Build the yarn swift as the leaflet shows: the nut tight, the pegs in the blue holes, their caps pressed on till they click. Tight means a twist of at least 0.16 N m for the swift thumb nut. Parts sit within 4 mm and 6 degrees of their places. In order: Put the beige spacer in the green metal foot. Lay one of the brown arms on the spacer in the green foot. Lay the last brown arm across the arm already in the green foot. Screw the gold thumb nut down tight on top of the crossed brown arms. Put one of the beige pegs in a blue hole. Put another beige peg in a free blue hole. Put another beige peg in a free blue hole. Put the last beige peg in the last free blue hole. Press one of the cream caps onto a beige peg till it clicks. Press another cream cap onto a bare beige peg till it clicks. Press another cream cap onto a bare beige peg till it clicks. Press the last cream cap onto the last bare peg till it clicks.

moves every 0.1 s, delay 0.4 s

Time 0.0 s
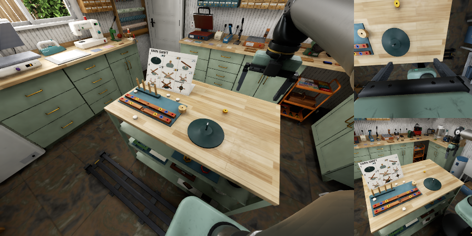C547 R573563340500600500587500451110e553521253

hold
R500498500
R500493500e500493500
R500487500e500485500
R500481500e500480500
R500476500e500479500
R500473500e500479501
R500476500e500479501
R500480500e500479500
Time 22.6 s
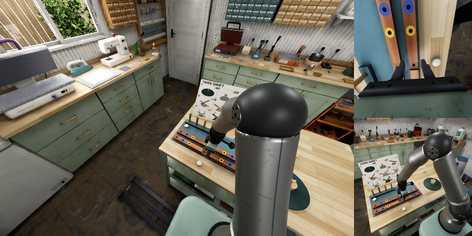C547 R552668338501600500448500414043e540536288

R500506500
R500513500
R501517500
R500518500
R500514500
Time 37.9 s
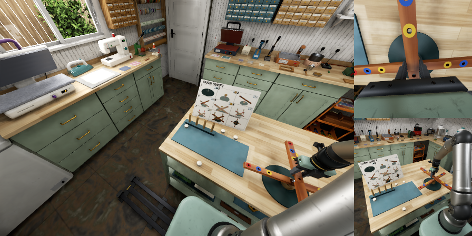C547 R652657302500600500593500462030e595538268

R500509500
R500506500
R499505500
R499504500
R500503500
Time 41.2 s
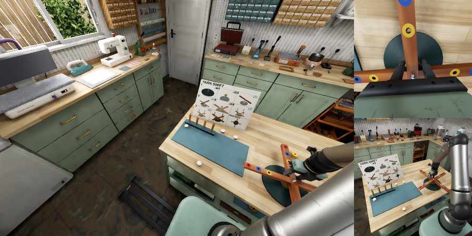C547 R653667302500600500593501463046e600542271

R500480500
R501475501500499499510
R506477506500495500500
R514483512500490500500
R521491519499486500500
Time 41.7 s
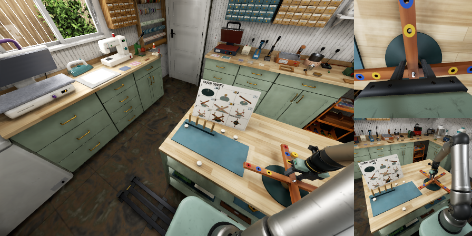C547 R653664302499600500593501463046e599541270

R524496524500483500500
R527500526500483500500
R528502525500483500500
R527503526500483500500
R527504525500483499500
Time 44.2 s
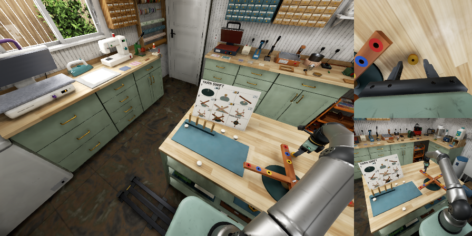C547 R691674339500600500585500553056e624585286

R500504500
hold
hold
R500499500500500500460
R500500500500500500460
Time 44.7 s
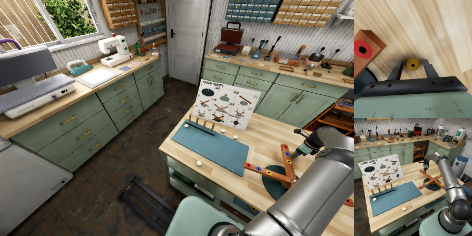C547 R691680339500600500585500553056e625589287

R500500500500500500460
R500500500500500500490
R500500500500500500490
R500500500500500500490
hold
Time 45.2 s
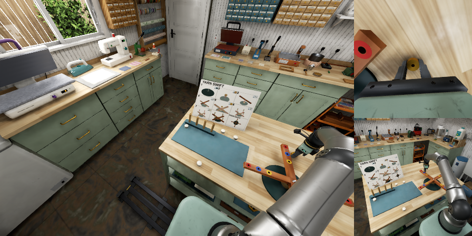C547 R691680339500600500585500553031e625588287

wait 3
R500494500
R499487500500498500500
R498481499500493500500
R497478496500488500500
R494476493500484500500
R491476490500482501500
R488478487500481501500
R486481485500482500500
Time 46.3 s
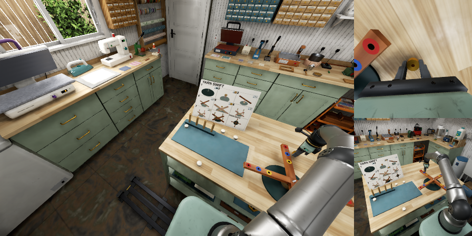C547 R690675339500600500582500557031e624585286

R484483483500482500500
R483486482500482500500
R482488481500482500500
R482488481500482500500
R481489482500481501500
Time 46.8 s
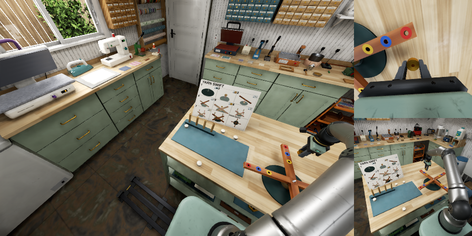C547 R685663333500600500559500581031e621570279

R481491480499481501500
R481492480500482500500
R481492480500482500500
R481492480500482500500
R481493481500482501500
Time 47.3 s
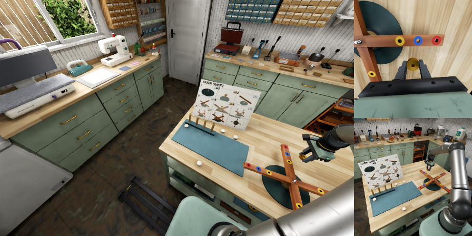C547 R674656322500600500523500597031e615554266

R481494480500482501500e487484486
R481494479500482500500e486484486
R480495480500482500500
R481496480499481500500
R481498480499481500500
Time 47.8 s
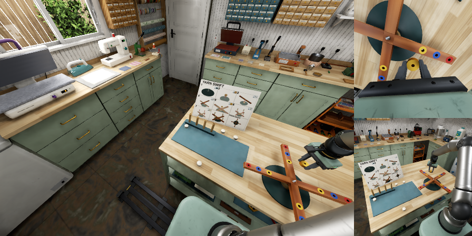C547 R665653312500600500492500600031e611545258

R481501480500482501500
R486506485500486501500
R491511490500489500500e502501491
R495512496500494500500e507504493
R499510498e508505496
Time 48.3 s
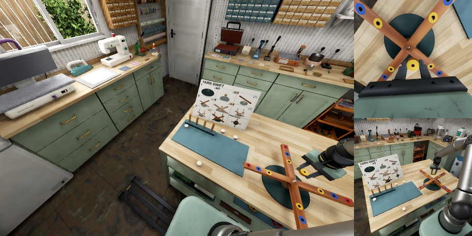C547 R654650301501600500458501591031e603537249

R500506500
R500502501
hold
hold
R500503500
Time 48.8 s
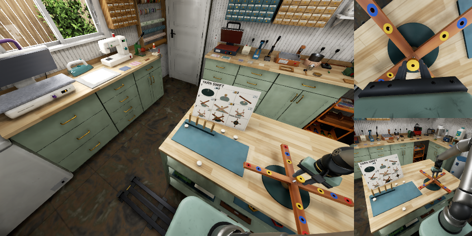C547 R650655296500600500443500582031e604537245

R499506500
R499507500
R500506500
R500505500
R500504500
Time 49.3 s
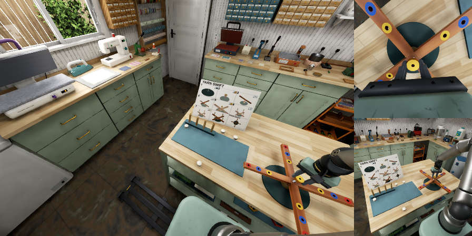C547 R650656296500600500443500582031e605538245

R500504500
R500503500
hold
hold
R500502500500523500500
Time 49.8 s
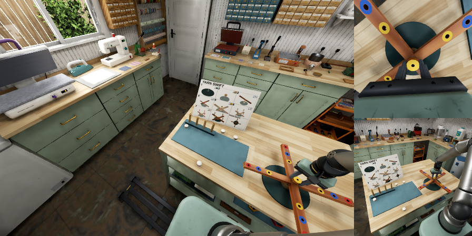C547 R650660296500600500443500582031e606539246

R500502500500546500500
R500502501500554500500
R500502501500555500500
R500502501500556500500
R500502501500556500500
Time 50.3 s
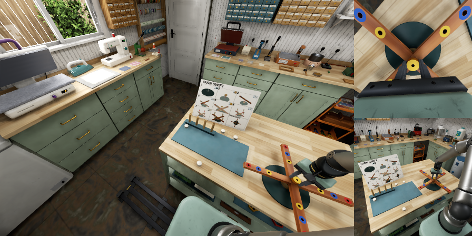C547 R650660296500600500464500593031e606539247

R500501501500556500500
R500501501500555500500
R500501501500555500500
R500501501500556500500
R501501501500556500500
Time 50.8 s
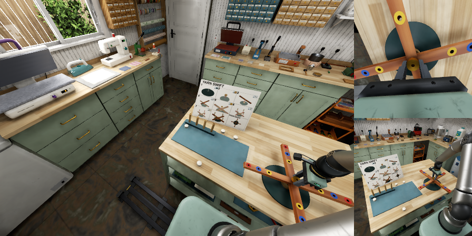C547 R650660296500600500562500578031e601537255

R501501501500555500500
R501501501500555500500
R501501501500556500500
R501501501500556500500
R501501501500556500500
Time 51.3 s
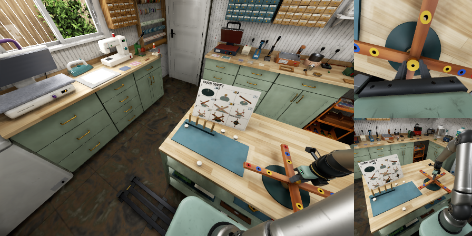C547 R650660296500600500597500476031e595537265

R501501501500556500500
R501501501500556500500
R501501501500556500500
R501501501500555500500
R501501501500555500500
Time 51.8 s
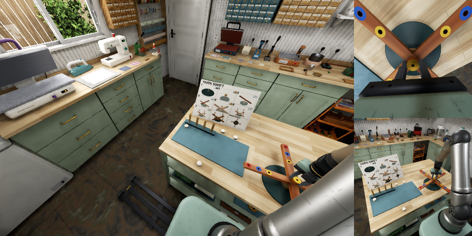C547 R650660296500600500537500407031e591537271

R501501501500556500500
R501501500500556500500
R501501500500556500500
R501501500500556500500
R501501500499555500500
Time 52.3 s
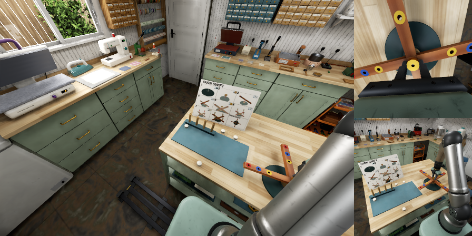C547 R650660296500600500430500428031e586539281

R501501500499555500500e489512523
R501501500500555500500
R501501500500556500500
R501501500499552500500
R500500500499532500500
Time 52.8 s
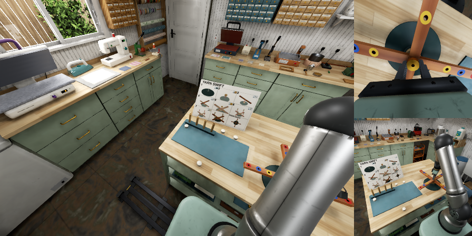C547 R650660296500600500401500514031e582543288

R500500500500511500500
hold
hold
R500501500500500500515
hold
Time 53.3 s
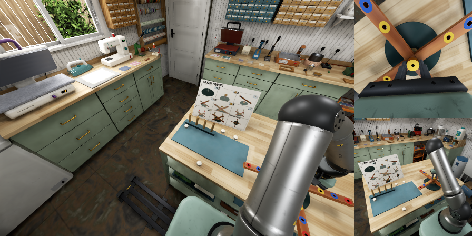C547 R650660296500600500442500581031e577548298

hold
hold
R500500500500488500500
R500500500500465500500
R501500500500450500500
R500499500500446500500
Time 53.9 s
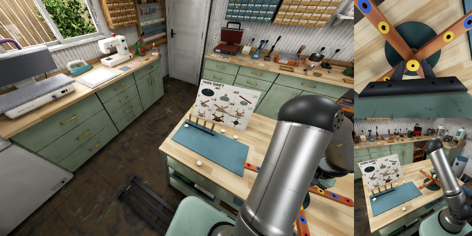C547 R650661296500600500442500582046e577549298

R500499501500445500500
R500500500500445500500
R500500500500446500500
R500500500500446500500
R500500500500445500500
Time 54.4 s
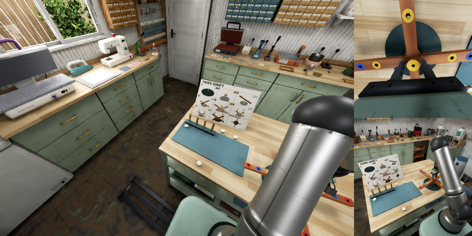C547 R650661296500600500404500529046e580544292

R500500500500445500500
R500500500500446501500
R500500500500446501500
R500500500500446500500
R500500500500445500500
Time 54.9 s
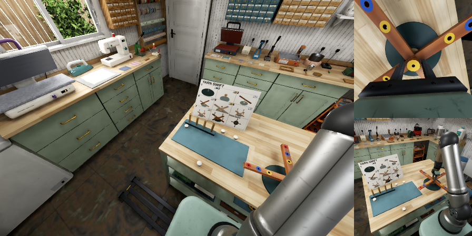C547 R650661296501600500427500432046e585540282

R500500500500445500500
R500500500500446500500
R500500500500446500500
R500500500500445500500
R500500500500445500500
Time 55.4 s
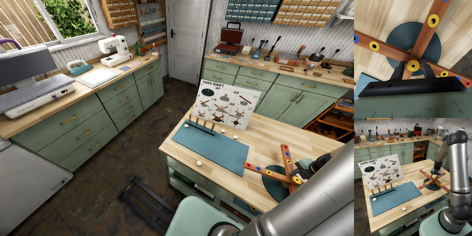C547 R650661296500600500533500405046e591537271

R500500500500445500500
R500500500500446501500
R500500500500446500500
R500500500500445500500
R500500500500445500500
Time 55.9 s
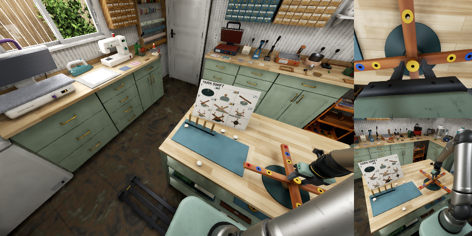C547 R650661296500600500596500471046e595537265

R500500500500445500500
R500500500500446500500
R500500500500446500500e507502488
R500500500500445500500
R499500500500445500500
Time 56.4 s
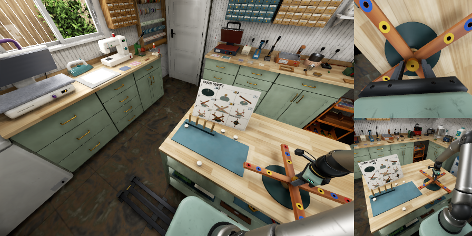C547 R650661296500600500573500568046e600537257

R500500499500446500500
R500500500500458500500
R500500500500480500500
hold
hold
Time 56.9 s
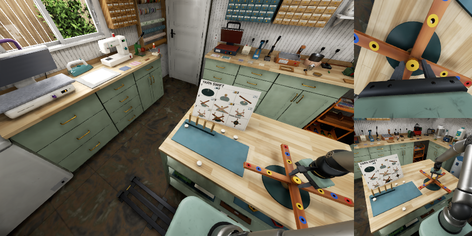C547 R650661296500600500478500597046e605539249

R500500500500500500460
R500500500500500500460
R500500500500500500469
hold
R500500500500513500500
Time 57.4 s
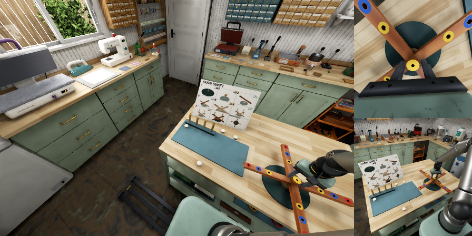C547 R650661296500600500443501582046e607540246

R500500500500535500500
R500500500500550500500
R500500501501554500500
R500500501500555500500
R500500501500555500500
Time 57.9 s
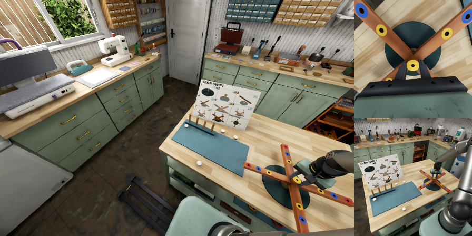C547 R650661296500600500464500593031e605539248

R500500501501555500500
R500500501500554500500
R500500501500554500500
R500500501500555500500
R500500501500555500500
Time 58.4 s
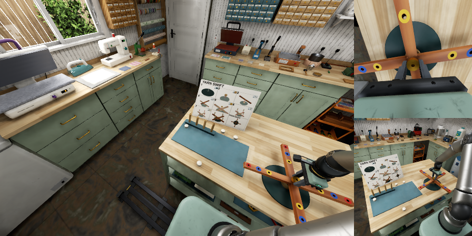C547 R650661296500600500554500584031e601538255

R501500501500555500500
R501500502500555500500
R501500502500555500500
R501500501500555500500
R501500501500555500500
